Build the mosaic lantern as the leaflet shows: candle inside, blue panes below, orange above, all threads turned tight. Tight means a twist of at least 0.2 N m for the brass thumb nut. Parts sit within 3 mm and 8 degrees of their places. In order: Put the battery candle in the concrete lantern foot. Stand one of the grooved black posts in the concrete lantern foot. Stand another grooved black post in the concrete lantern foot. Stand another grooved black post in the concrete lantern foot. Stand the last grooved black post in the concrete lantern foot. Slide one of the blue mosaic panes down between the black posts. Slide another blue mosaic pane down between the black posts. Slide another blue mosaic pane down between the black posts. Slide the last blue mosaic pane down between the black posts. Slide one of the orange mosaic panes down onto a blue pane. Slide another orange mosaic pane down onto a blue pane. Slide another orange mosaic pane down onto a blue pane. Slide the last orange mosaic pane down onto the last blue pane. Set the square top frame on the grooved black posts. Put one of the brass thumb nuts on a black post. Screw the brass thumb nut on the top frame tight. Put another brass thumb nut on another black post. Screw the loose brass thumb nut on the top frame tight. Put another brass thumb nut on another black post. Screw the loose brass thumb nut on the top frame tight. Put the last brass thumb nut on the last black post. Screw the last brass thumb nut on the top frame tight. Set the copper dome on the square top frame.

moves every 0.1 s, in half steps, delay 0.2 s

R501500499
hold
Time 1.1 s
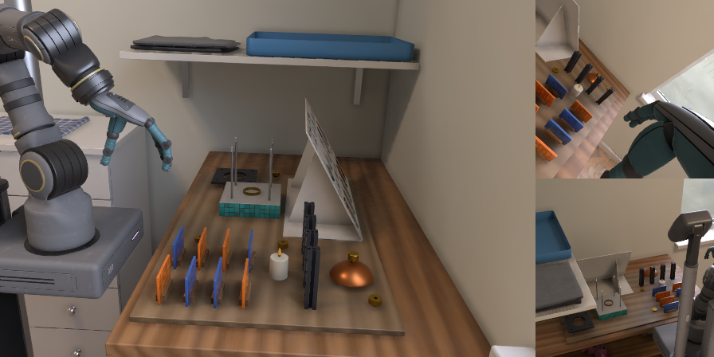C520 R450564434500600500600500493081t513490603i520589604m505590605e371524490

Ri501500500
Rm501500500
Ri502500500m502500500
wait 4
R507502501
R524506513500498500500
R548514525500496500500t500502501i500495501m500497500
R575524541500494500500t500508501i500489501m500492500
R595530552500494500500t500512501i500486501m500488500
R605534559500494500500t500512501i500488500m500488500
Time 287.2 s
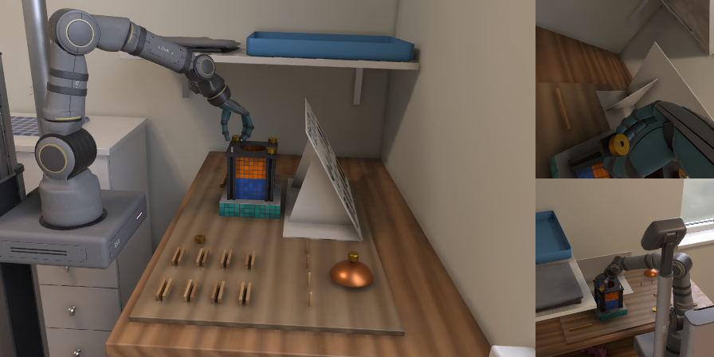C520 R481590574499600499588501548032t513517604i520561606m505562605e399520515

R501498501503386500500
R501496499503382500500
R501498499500380500500
R501500499500380500500
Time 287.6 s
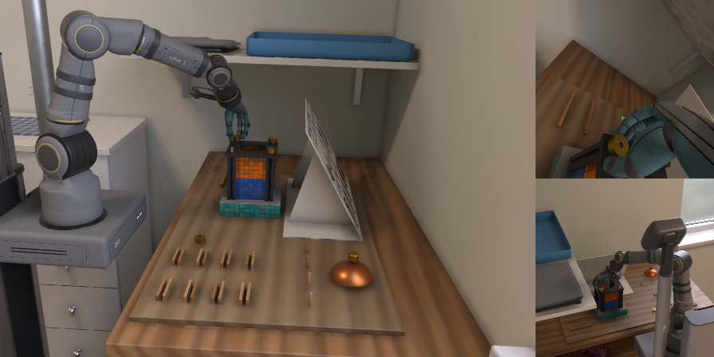C520 R482590574500600500543500590032t513517604i520562606m505562605e409522509

R501502499500380500500
R500502497500382500500
R500500497500388500500t500505500i500495500m500496500
R499500499500406500500t500506500i500494500m500495500
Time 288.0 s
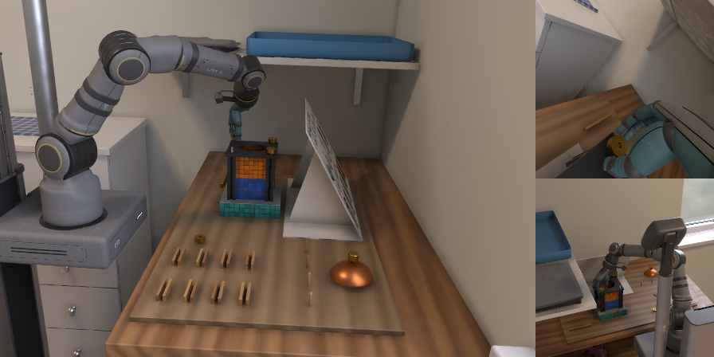C520 R482589574500600500467500594032t513517604i520562606m505562605e431533504

R499500499499428501500i500494500m500495500
R499500499499458501500t500505500i500494500m500495500
R500498497500482500500t500504500i500494500m500495500
Rt499499500i500499500m500494500
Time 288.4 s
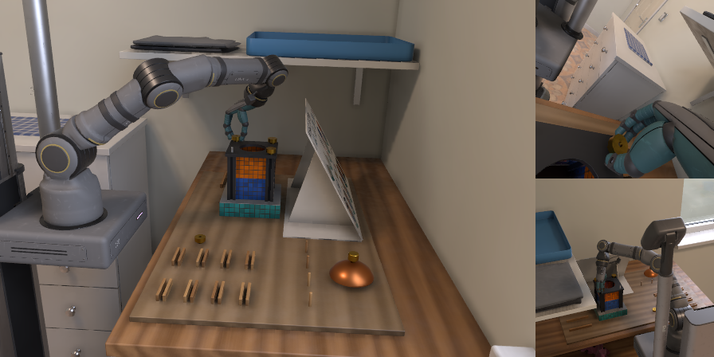C520 R482590574500600500418500557023t513522605i520557606m505557605e444546513

Rt500503499i500497499m500498499
R500500497500500500500t500507498i499495498m500497498
Rt500511497i499494498m500496497
Rt500508498m500497498
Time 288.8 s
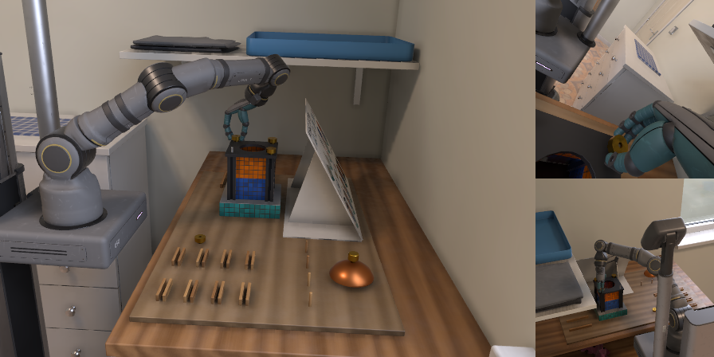C520 R482590574500600500413500550020t513522605i520554606m505555606e445548515

R501498499500508500500i499496499
R501498499500530500500
R501498499500560500500i499495499m500496499
R499496499500590500500t500508498
R499496499500610500500t501509498i499494498m500495498
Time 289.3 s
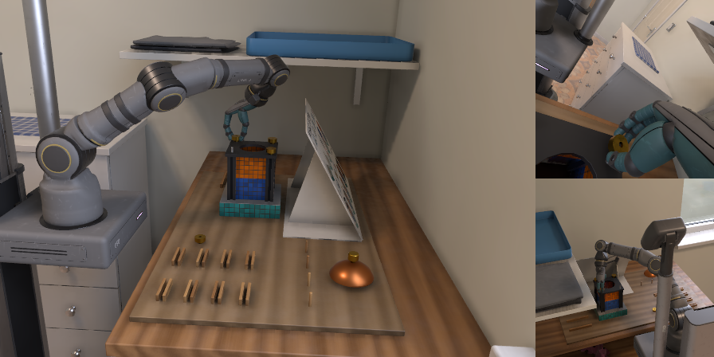C520 R482590574500600500417500555019t513523604i520554606m505555605e444547514

R500498500500618500500t501510497i499493498m500494498
R501498499500620500500i499494498
R501498499500620500500m500495498
R501498499501622499500
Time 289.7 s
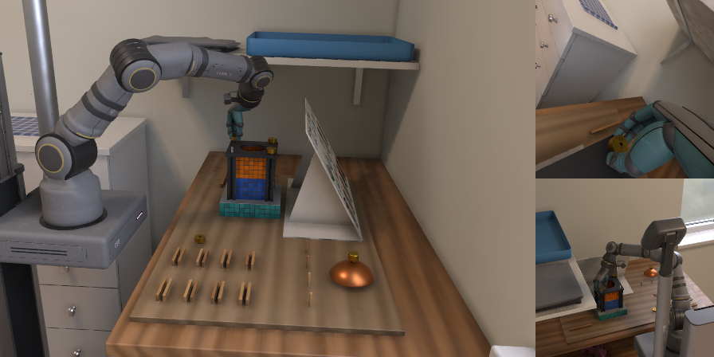C520 R482590574500600500466500594019t513523604i520553605m505555605e431534504

R501498496501622499500
R501498496501618499500
R501498496500606500500
R500498497500596500500
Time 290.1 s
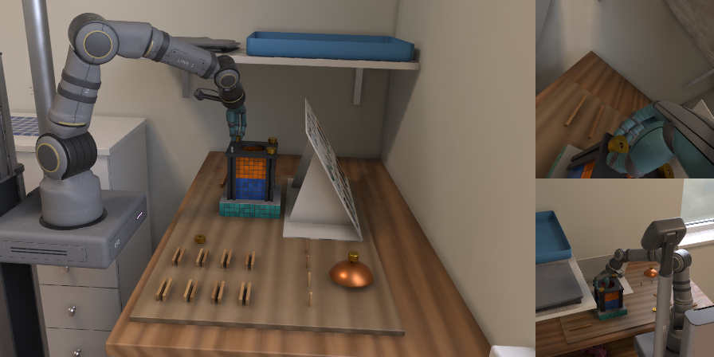C520 R482590574500600500543500590018t513523604i520553605m506555605e409522509

R501498499499590501500
R501498499499590501500
R501498499499594499500
R501498499497602497500
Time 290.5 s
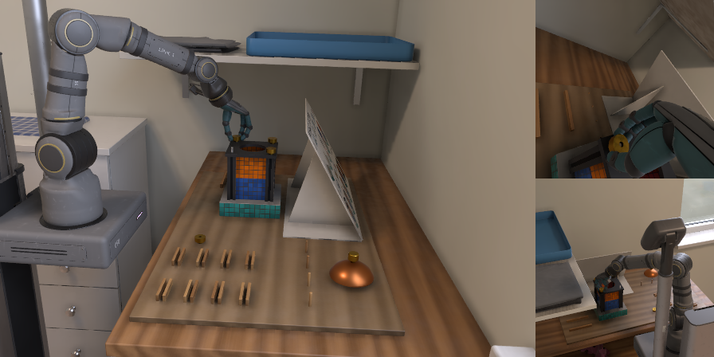C520 R482590574499600500589501546018t513524604i520554605m506556605e399520515

R503496497497610497500
R503496497499604499500t502509498m499493498
R503498497499586499500t502507499i499494499m499495499
R501498496499552499500t500503499i500498499m500498499
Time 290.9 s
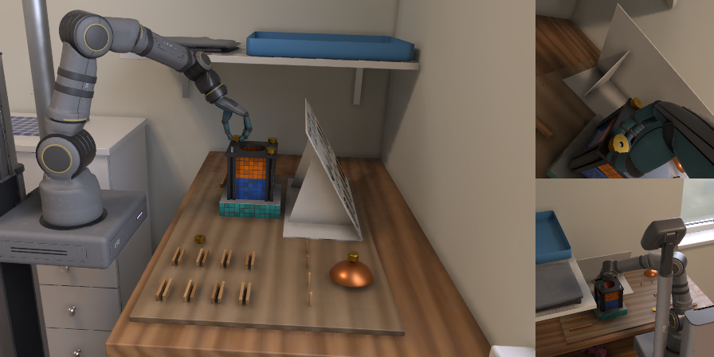C520 R482590574499600501599501483018t513524604i520554605m506556605e407522517

R500498497499518499500t499501500i500501500m501501500
R500498497500478500500t500500499i500502500m501502500
R500498497500448500500t500499499i500503500m500503500
R500498497500416500500t500498500i500503500m500503500
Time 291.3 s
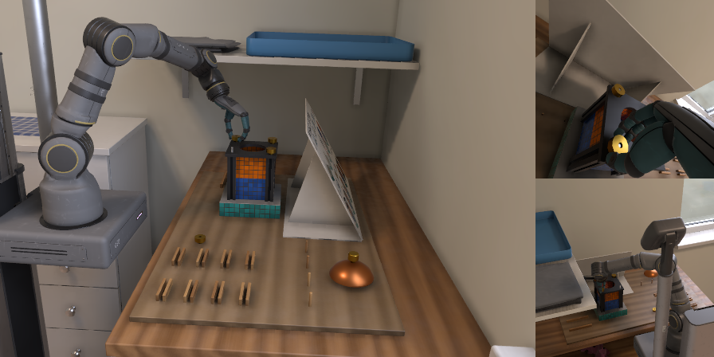C520 R482590574500600500585500447020t513522604i521554605m506555605e416525521

R500500497500396500500t499496500i500506500m500505500
R500500497500392500500t499495500m500504500
R500498497500400500500t500497500
R501498499503408500500
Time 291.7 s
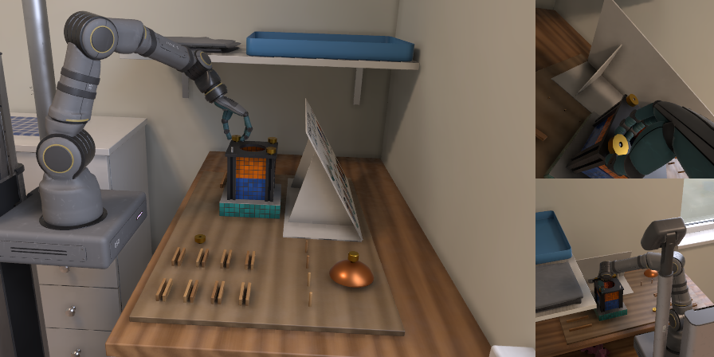C520 R482590574499600500600501490026t513520604i521558605m506559605e406521517

R504498499503410500500i499501500
R504498499501410499500
R504498499501404499500
R501498499501392499500e572516456
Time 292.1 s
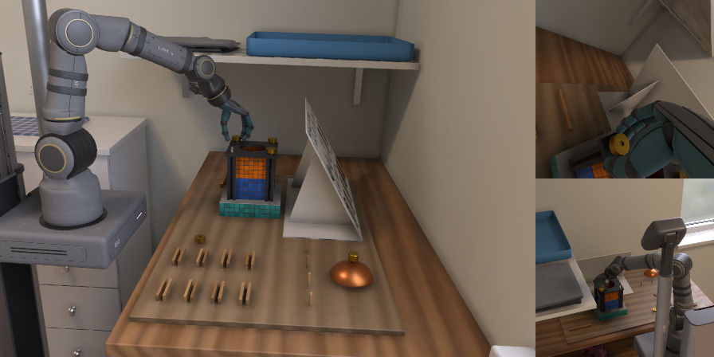C520 R481590574499600500587501550032t513517604i520561605m506562605e400520515

R501498501503382500500
R501496499503378500500
R500498500500378500500
R501500499500378500500
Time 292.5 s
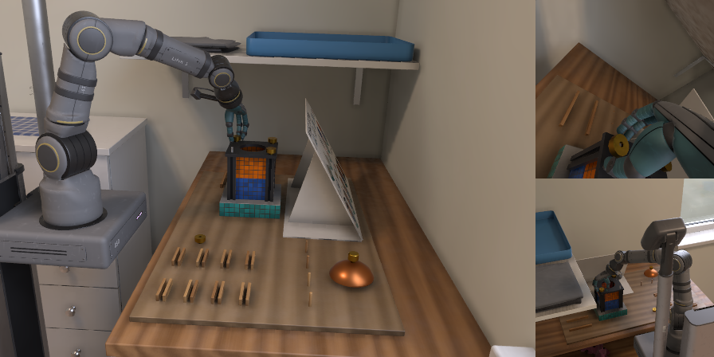C520 R482590574500600500537500593033t513517604i520562605m506562605e411522508

R501500499500378500500
R500502497500380500500
R500502497500390500500t500504501i500494500m500495500
R500500497500408500500
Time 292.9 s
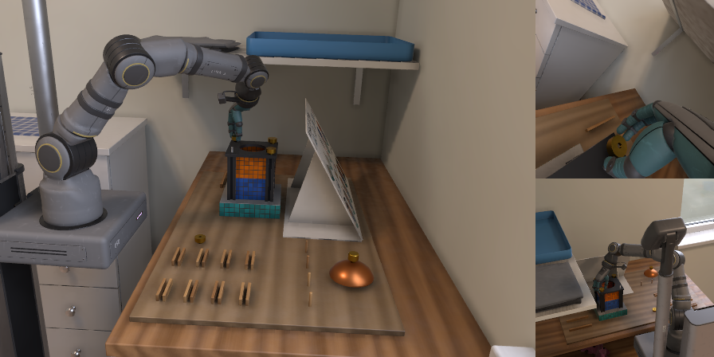C520 R482589574500600500460500592033t513517604i520562605m506562605e433535504

R499500499499436501500t500504500i500494500m500495500
R499498499499466501500t500505500i500494500m500495500
R499498499500486500500t500505500i500499500m500495500
Rt500502500m500495500
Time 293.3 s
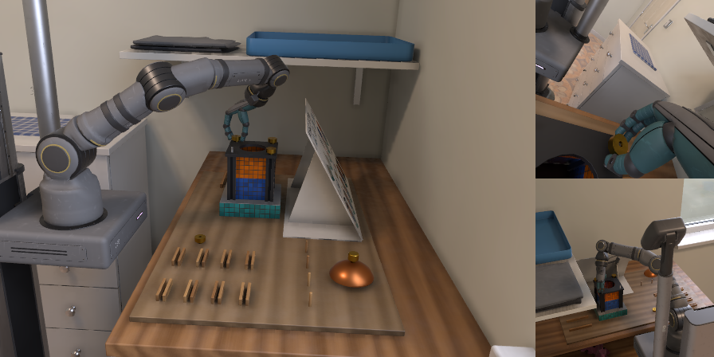C520 R482590574500600501414500552025t513520605i520557606m506557605e445548514

Rt500503499i500496499m499498499
Rt500507498i500494499m499497498
Rt500508498
Rm500496498
R500498497500514500500t500508498i499495499m500495499
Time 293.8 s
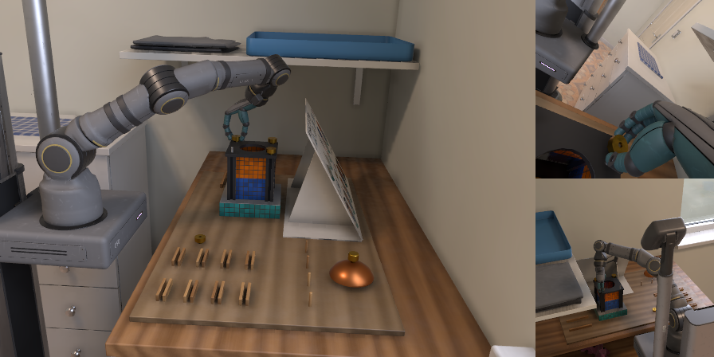C520 R482590574500600501411500546020t513522605i520554606m505555605e446549516

R500498497500540500500
R500498497500570500500t500509498
R501498499500596500500t501510497i499494498m500494497
R501498499500612500500t501511497
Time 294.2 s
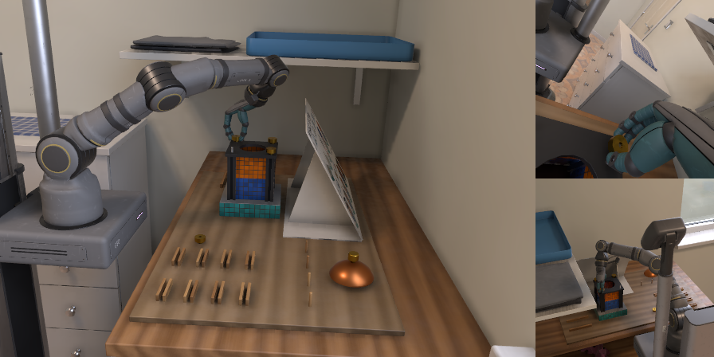C520 R482590574500600500419500559019t513523604i520554606m505555606e444547513

R501498499500620500500
R500498497500622500500
R500498497500622500500
R500498497500622500500
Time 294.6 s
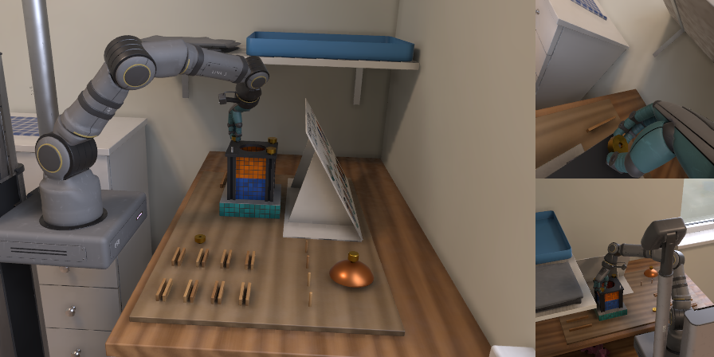C520 R482590574500600500478500597018t513523604i521553605m506554605e431534503

R503498497500622500500
R501498496501616499500
R500498497500604500500t503511497
R500498497500594500500
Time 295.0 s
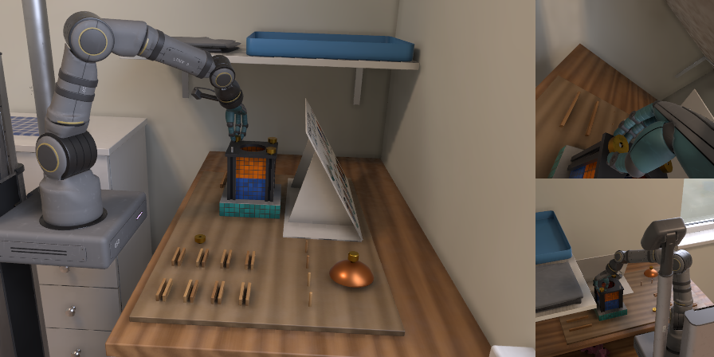C520 R482590574499600500554501584018t512523604i521553605m506555605e409522509

R500498497500588500500
R500498497499588499500
R500498497497592500500
R501498499499604499500t502510498i498492498m499493498
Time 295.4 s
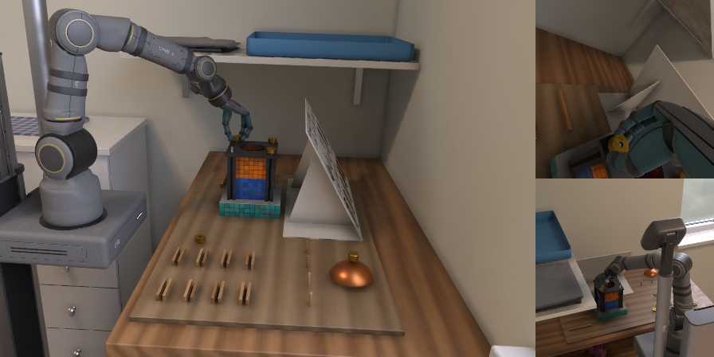C520 R482590574499600501592501538018t513524604i521554606m506555605e400520515

R501498499499610499500
R501496499499600499500
R501498499499580499500t501507498i499495498m500495498
R500498497497546500500t500502500i500499500m500499500
